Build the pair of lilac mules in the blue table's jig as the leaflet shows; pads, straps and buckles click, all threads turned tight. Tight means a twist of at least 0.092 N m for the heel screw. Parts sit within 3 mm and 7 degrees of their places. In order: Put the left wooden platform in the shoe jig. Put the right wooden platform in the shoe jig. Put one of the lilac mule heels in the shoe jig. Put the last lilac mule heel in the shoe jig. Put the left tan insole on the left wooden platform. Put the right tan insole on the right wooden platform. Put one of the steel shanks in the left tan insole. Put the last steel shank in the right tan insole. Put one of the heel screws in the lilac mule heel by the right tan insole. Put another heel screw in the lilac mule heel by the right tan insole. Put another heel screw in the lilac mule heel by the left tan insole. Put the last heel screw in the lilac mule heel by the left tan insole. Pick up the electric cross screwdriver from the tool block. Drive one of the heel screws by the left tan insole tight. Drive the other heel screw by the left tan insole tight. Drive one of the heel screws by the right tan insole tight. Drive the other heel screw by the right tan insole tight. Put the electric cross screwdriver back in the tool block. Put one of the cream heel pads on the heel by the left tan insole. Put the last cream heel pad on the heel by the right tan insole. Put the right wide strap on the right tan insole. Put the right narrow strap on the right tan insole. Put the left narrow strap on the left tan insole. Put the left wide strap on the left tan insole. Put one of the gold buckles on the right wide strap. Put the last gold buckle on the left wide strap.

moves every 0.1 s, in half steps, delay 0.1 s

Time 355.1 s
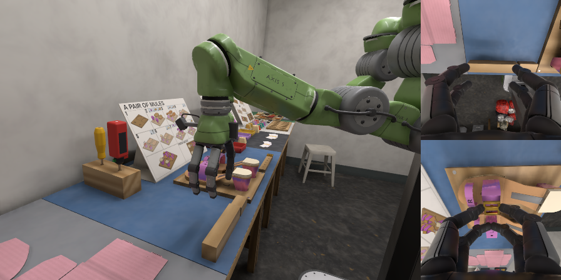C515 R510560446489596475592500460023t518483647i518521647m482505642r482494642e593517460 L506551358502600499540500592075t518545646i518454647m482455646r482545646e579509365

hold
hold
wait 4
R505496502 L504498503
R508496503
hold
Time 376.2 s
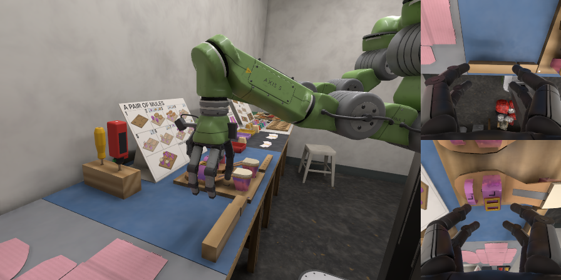C515 R498559418489596476590500457075t519457647i518548647m482533647r482467647e582506446 L505551358503600499540500592075t518545646i518454647m482455646r482545646e578512365

R518478520502500499500i500492501
R531480538505500497500
R546476560508500494500m500501500
R559468579510500493500
R570462593514500491500
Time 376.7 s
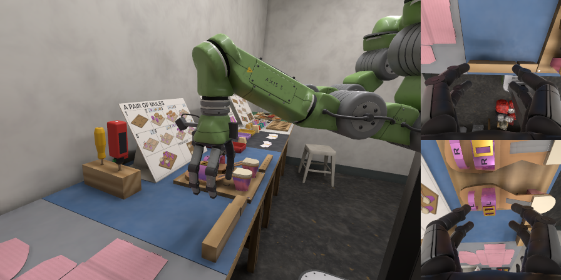C515 R505553428490597480590500457071t518457647i518544647m482543647r482457647e585508449 L506551358503600499540500592075t518545646i518454647m482455646r482545646e578511365

R575460600515500491500
R575460600515498489500
R574462598515498489500
R571464595515500489500
R565466587515500489500
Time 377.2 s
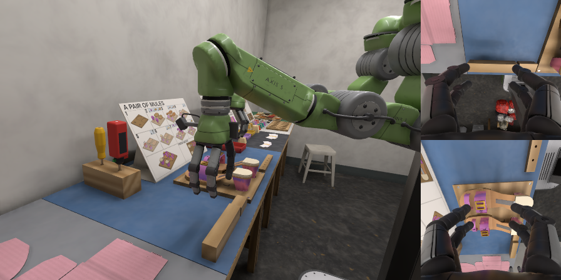C515 R523544453496600491590500457071t518457647i518544647m482543647r482457647e598507458 L506551358503600499540500592075t518545646i518454647m482455646r482545646e578511365

R552472569513500490500
R538482548509500491500
R521490526e510470507 Le498504501
hold
hold
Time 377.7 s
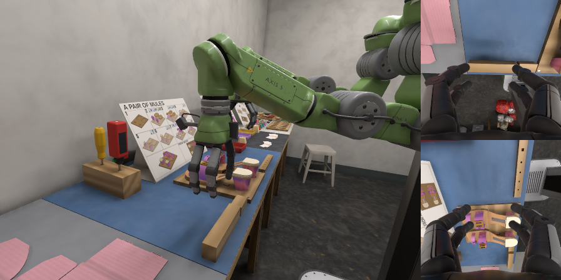C515 R533538466501600499590498457071t518457647i518544647m482543647r482457647e605500462 L506551358502600499540500592075t518545646i518454647m482455646r482545646e578512365

hold
hold
hold
hold
hold
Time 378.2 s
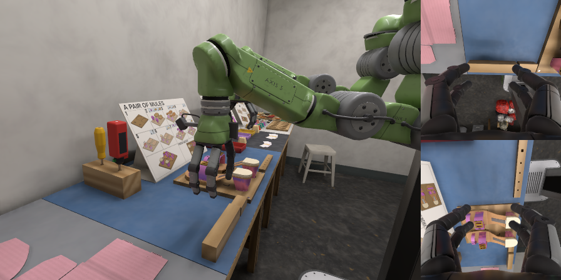C515 R533539466502600499590498457071t518457647i518544647m482543647r482457647e605499462 L506551358502600499540500592075t518545646i518454647m482455646r482545646e578512365

hold
hold
hold
hold
hold
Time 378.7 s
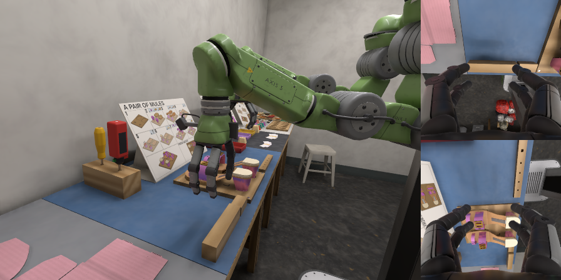C515 R533539466502600499590498457071t518457647i518544647m482543647r482457647e605498462 L506551358502600499540500592075t518545646i518454647m482455646r482545646e578512365

done
